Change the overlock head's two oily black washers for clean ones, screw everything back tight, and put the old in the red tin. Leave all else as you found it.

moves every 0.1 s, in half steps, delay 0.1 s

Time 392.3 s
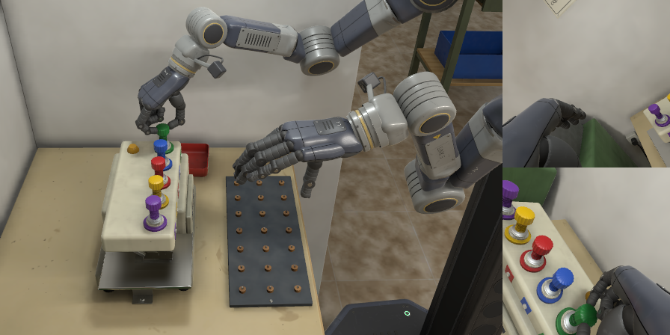C538 R458669494500600500405500468011t517528606i517565608m506543569r490540562l479539556e544646542 L512631411453588493587547513096t515512623i521394624m504394625r487393622l472396602e589661447

R504500500500608500500i501494498m500500497r500501497l501501498e476492446
R504498500502608500500t501504499m500500497l501501498
R504498500502610500500t501505498i501493498m500500497r500501498
R504498498500592500500t500502499i500497499m500500499r500500499
R504498498502558500500t501500500i500501500m500500502r500499501l500499501
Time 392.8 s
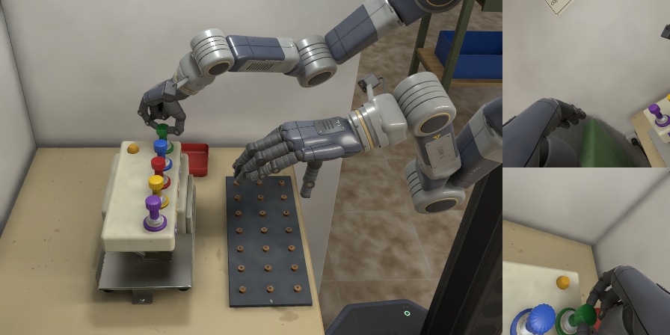C538 R459669494500600500418500557010t517528606i518564608m506543565r491541558l479540553e538643528 L512631411453588493587547513096t515512623i521394624m504394625r487393622l472396602e589661447

Rt501498500i500502500
R504498502500492500500t501496500i500503500
R504500502500458500500t500496500i500503500e513516537
R502500502500422500500
R500500502500398498500i500502500m500500501r500500501l500500501
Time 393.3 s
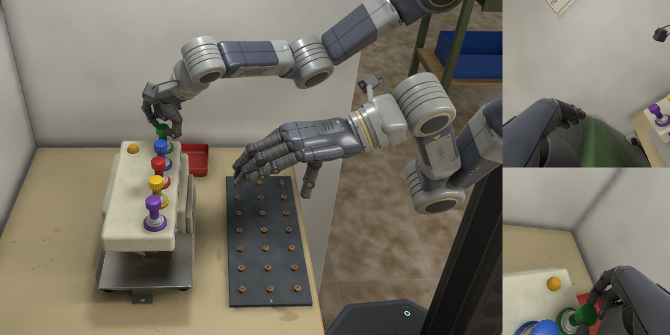C538 R459669494500600501425499566015t517525606i518568608m506543567r491540559l479539554e536641526 L512631411453588493587547513096t515512623i521394624m504394625r487393622l472396602e589661447

R500498500500390500500i499501500m500500504r500500503l500500503e533520570
R500498500498392500500m500500505r499500503l500500503
R500498498498394500500m500500505r499501503l500500503
R500498498498396500500t501505500i501495500m500501504r499501504l500500503
R500498500498396500500
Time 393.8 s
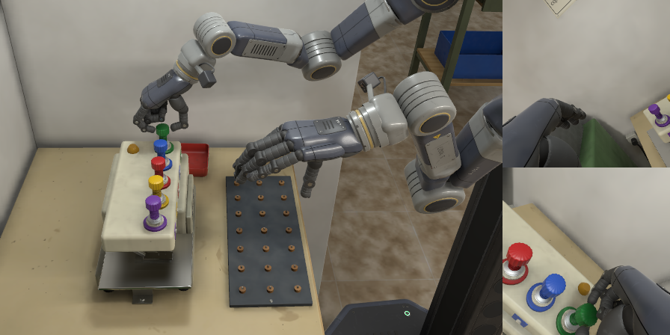C538 R459669494500600501404501471017t517524606i517570608m506543572r490540562l478539557e543646543 L512631411453588493587547513096t515512623i521394624m504394625r487393622l472396602e589661447

R500496498498408502500
R500496498498438502500i500500499
R502496498498468500500t499499499i500498499
R502496498498488500500t499502498i501495498m500500497r500500498l501501498
Rt499504498i501493498r500500497
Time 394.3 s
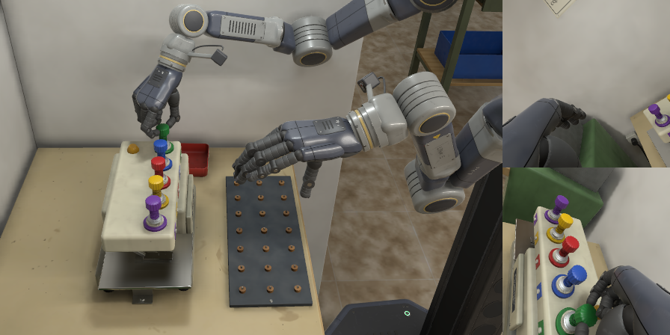C538 R458669494499600500445500417012t518527607i518566608m506544574r490541566l478539559e539639546 L512631411453588493587547513096t515512623i521394624m504394625r487393622l472396602e589661447

R502498500i501495498m500500497l501501497
Rt500506498i501494498m500500497r500500497
Rt500507498m500500497r500500497l501500498
Ri501493498m500500497l500500498
R502500500m500500497r500500497l500500498
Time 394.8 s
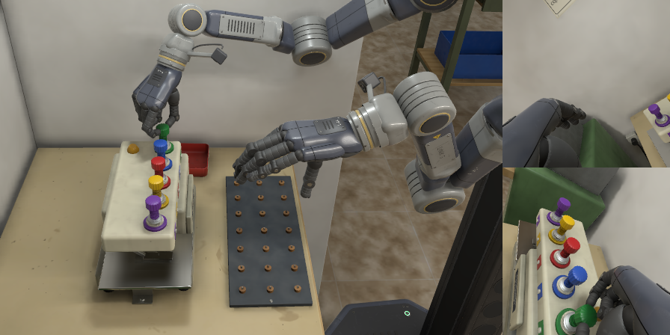C538 R458669494499600500446499416011t518528607i518565608m506544569r490541561l479540555e539639546 L512631411453588493587547513096t515512623i521394624m504394625r487393622l472396602e589661447

R500500502
Rt500505498i501494498m500500497r500501497l500501498
Rt499504498i500495498m500500497l500501498
Rt499503498i500496498
Rt499502499i500497499m500501499r500501499
R502500500500508500500t500501500i501498500m500500501
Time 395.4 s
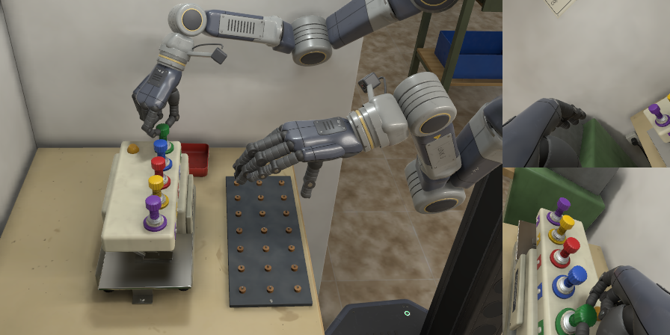C538 R458669494499600500446499416011t518528606i517565608m506544564r490541557l478541552e538639546 L512631411453588493587547513096t515512623i521394624m504394625r487393622l472396602e589661447

R502500500500522500500t500499500i501500500r500500501l500500501
R502502500500552498500r500499501e521530490
R502502502500584498500
R504498500500600500500
R504496500502604502500
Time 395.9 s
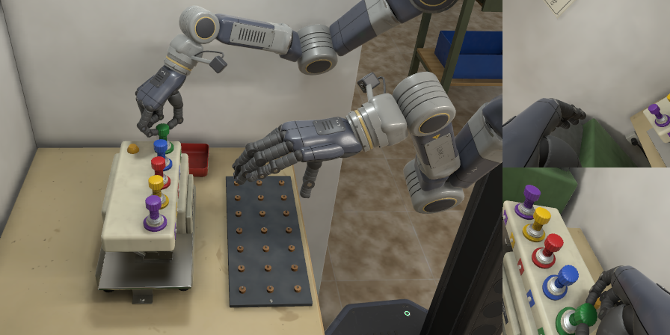C538 R458670494500600500418500443013t518527607i518566608m506544565r490541558l478541553e543645544 L512631411453588493587547513096t515512623i521394624m504394625r487393622l472396602e589661447

R504498498502606500500t500501500
R504498498500608500500
R504498500502608500500i499498500
R504498500502608500500t501500500i499499500
R504498498502588500500t500495500i499504500
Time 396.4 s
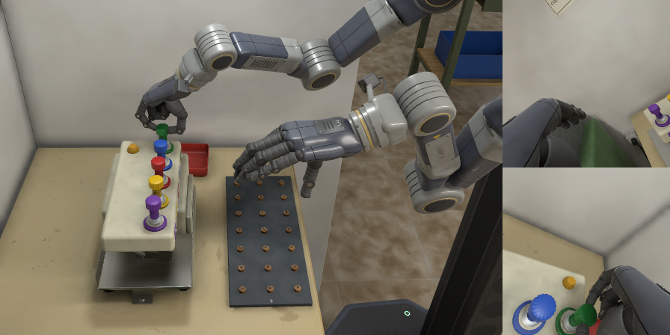C538 R459669494500600500413500549012t517527607i518565609m506544565r490541558l478541553e538644526 L512631411453588493587547513096t515512623i521394624m504394625r487393622l472396602e589661447

R502498498502554500500t500494500i499505499
Ri500505499
R504498502500490500500t499500500m500499504r500500502l500500502
R504498502500454500500i500501500m500500506r500498503e515516539
R502500502500418498500m500500506r500499506l501498503
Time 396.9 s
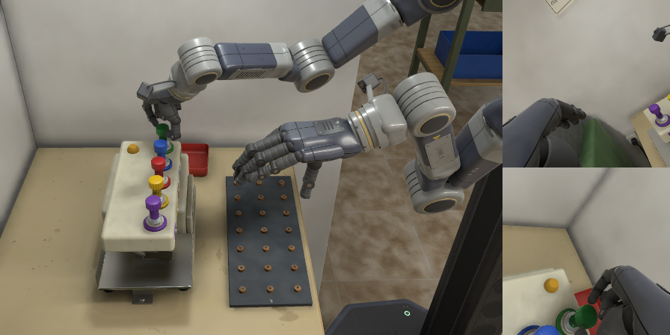C538 R459669494500600500428500570020t517522607i517571608m506543567r490541559l478541554e537643525 L512631411453588493587547513096t515512623i521394624m504394625r487393622l472396602e589661447

R500500502500396500500i500499500m500500505l501499504
R500500500500390500500i500499500l501499502
R500498498500392500500m500500502r500500502l500500502e520506559
R500498498498396500500m500500501r500500502l500500502
R500498500498396500500t500505499i500495500l500499502
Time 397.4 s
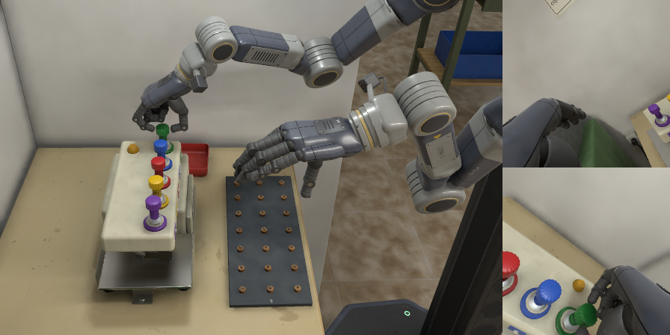C538 R458669494500600501401501489018t517523607i517570608m506543573r490540565l479540557e544647539 L512631411453588493587547513096t515512623i521394624m504394625r487393622l472396602e589661447

R500496500498396500500r500501501
R500496498498412500500
R500496498496442500500t500499500i500499499
R502496498498470500500t500502499i501496498m500500499r500500499l501500499
R504496498500494500500t501507497i502491496m500500497r500500497l501500497
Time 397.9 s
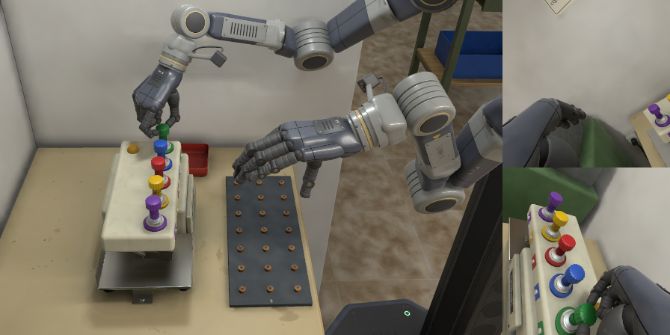C538 R458669494500600500443500418013t517527606i517566608m506543574r490540566l478539560e539640544 L512631411453588493587547513096t515512623i521394624m504394625r487393622l472396602e589661447

R504498498500510500500t501511496i502489495
R504498500500522500500m500500497r500500497
R504498500500534500500t502512496i502488495m500500497r500500497l501501497
R504498500500546500500m500500497
R504498500500552502500m500500497r500500497e516518501
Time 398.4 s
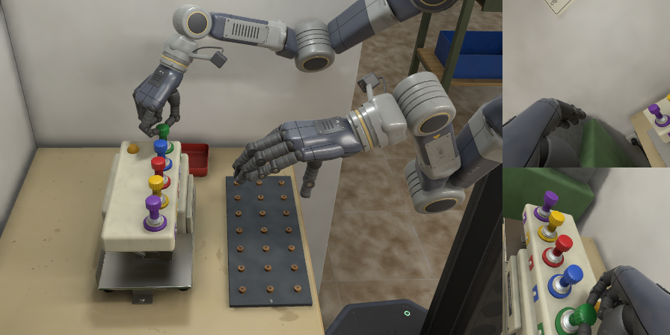C538 R458669494500600500429500430010t515528606i518564607m506543569r490540562l479539555e542644544 L512631411453588493587547513096t515512623i521394624m504394625r487393622l472396602e589661447

R504500500500554502500m500500497r500500497l500500498
R504500500500556500500
R502500500500556500500m500500497r500501497l500500498
R502500500500552500500
R504500500500550500500
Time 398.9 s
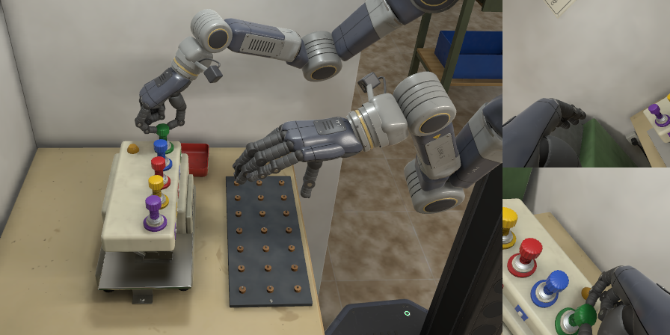C538 R458669494499600500405499469010t514529606i519564608m507543566r490540559l479540553e544647542 L512631411453588493587547513096t515512623i521394624m504394625r487393622l472396602e589661447

R502500500500544500500t506512495m500501498r499501499l500501499
R502500500500532500500
R502500502500520500500
R502500500500510498500r500501499l500501499
hold
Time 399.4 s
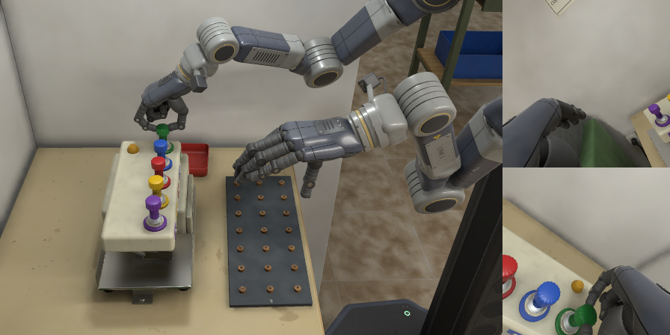C538 R458669494499600500400499504010t514529606i519564608m507544563r490542557l479541551e543648537 L512631411453588493587547513096t515512623i521394624m504394625r487393622l472396602e589661447

R502500500500502500500
hold
hold
Rt504507497i500493497
Rt500501500i500499500
Rt500498500i500501500
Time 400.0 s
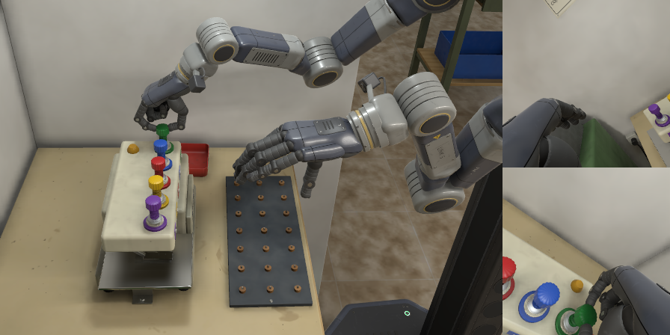C538 R458669494500600500400500504010t514529606i518564608m507544563r490542556l478542551e544648537 L512631411453588493587547513096t515512623i521394624m504394625r487393622l472396602e589661447

Rt500497500i500503500
Rt500495501i500504500
Rt500493501i499507500m500499502r500499502l500499501
Rt502495500m500499506r500499504l500499503
R504496500t503497499i499503500m500498507l500498506
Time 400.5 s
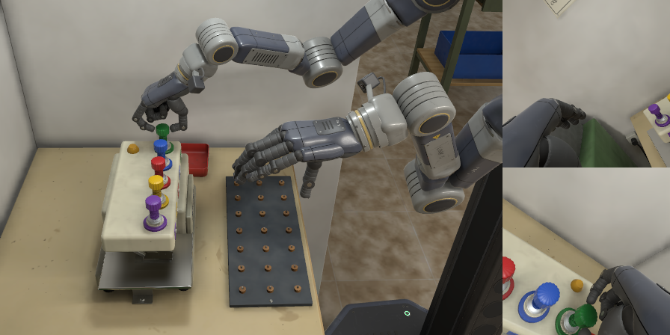C538 R458669494500600500400500505019t513523607i518571608m507544564r490542557l478541551e543648537 L512631411453588493587547513096t515512623i521394624m504394625r487393622l472396602e589661447

Ri499501500m500499507r500499507l501499505
Rm500500506r500499505l501499503
Rr500499505l501500502
Rt501500500r500500502l500500502
Rr500500502
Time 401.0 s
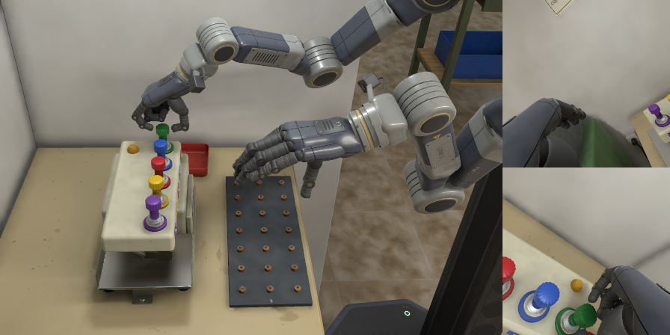C538 R458669494500600500400500505022t516521606i517573608m507543574r490540565l479539558e544648537 L512631411453588493587547513096t515512623i521394624m504394625r487393622l472396602e589661447

Rl500500502
hold
R502494500t499493502i499507502
R502484500t498488510i498515514
R504474500t499485516i499514516
R508466497t499489514
R522466494i500503504
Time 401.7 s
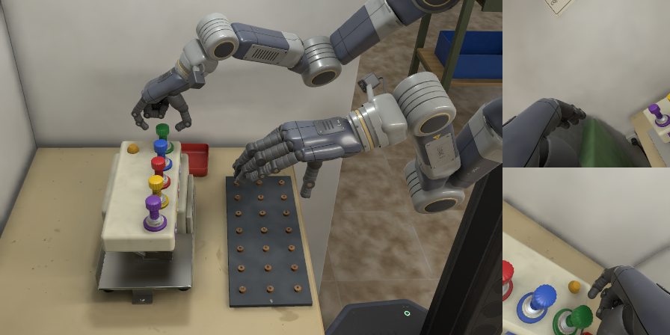C538 R459666494500600500400500505039t515510616i515586620m507543574r490540566l478539559e543647537 L512631411453588493587547513096t515512623i521394624m504394625r487393622l472396602e589661447

R543476491500498500500e507504508
R565486487500496500500
R583494484500494500500
R595500481500494498500
R601502479502494498500
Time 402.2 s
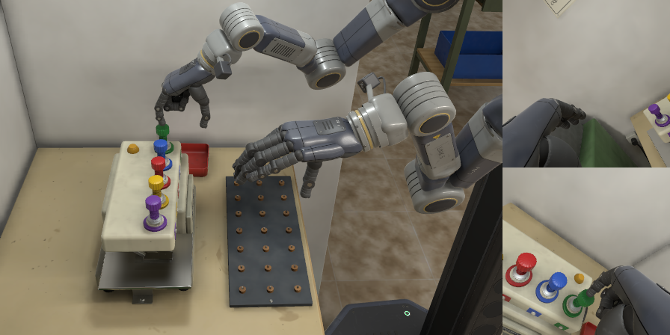C538 R472661491499600500400499502046t515505624i515590624m507543574r490540566l478539559e547650538 L512631411453588493587547513096t515512623i521394624m504394625r487393622l472396602e589661447

R603502477502494500500e544532499
R599504479500494500500e544528499
R587504484500494498500
R573502485
R555502488502498498500
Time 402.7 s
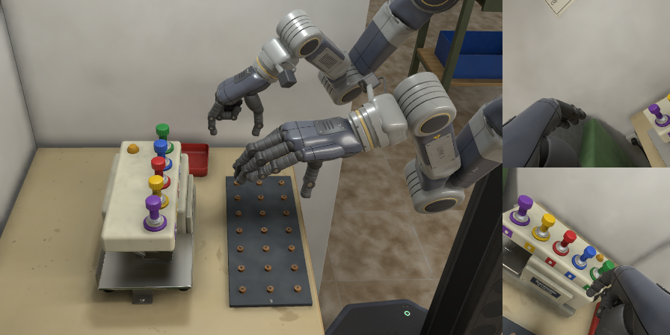C538 R498661486499600500400499496047t515504623i515589624m507543574r490540566l478539559e560659537 L512631411453588493587547513096t515512623i521394624m504394625r487393622l472396602e589661447

R537500491
R524500494500498500500
hold
hold
hold
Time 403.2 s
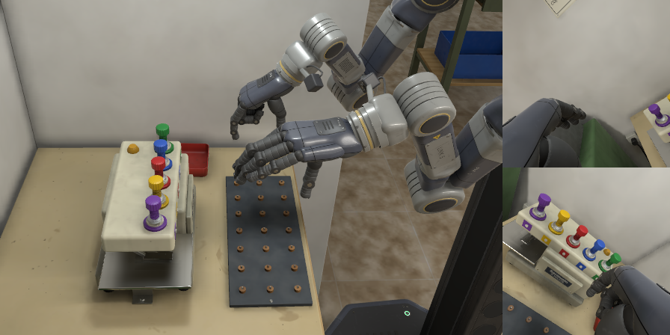C538 R508662484499600500400499495047t515504623i515589624m507543574r490540566l478539559e565662536 L512631411453588493587547513096t515512623i521394624m504394625r487393622l472396602e589661447

hold
hold
hold
hold
hold
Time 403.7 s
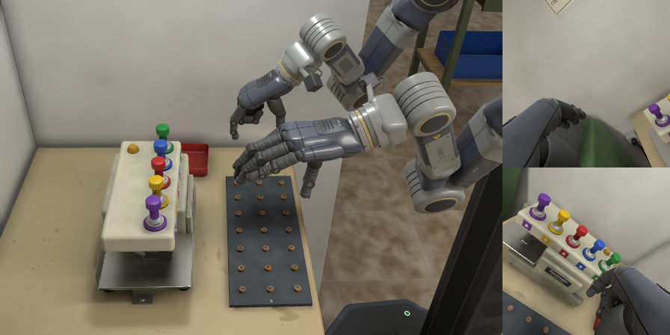C538 R508662484500600500400500495047t515504623i515589624m507543574r490540566l478539559e564662536 L512631411453588493587547513096t515512623i521394624m504394625r487393622l472396602e589661447

hold
hold
hold
hold
hold
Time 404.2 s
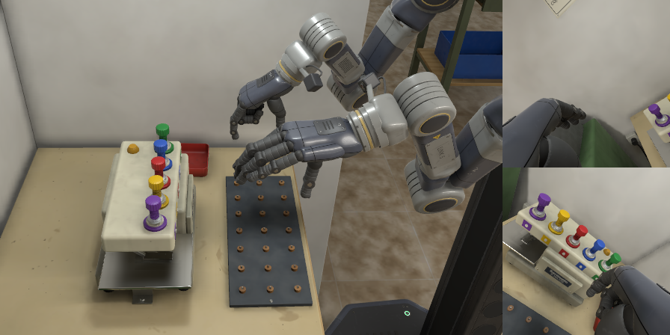C538 R508662484500600500400500495047t515504623i515589624m507543574r490540566l478539559e564662536 L512631411453588493587547513096t515512623i521394624m504394625r487393622l472396602e589661447

done
